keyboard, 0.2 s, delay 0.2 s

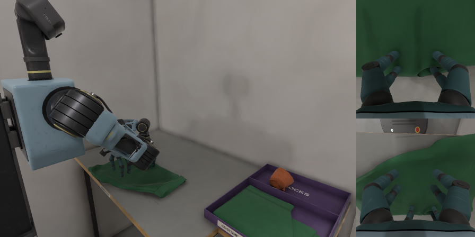R -294 509 900, 0 100 -1, -69 1 73, 65, tips 19 -40 131, 19 40 131, -19 40 131, -19 -40 131. L -193 547 1031, 0 100 0, -69 0 73, 65, tips 19 40 131, 19 -41 131, -19 -40 131, -19 40 131. Base. Camera 574, -1 27 96, 100 3 0

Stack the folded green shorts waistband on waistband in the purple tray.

R> f20 L> d1 f1
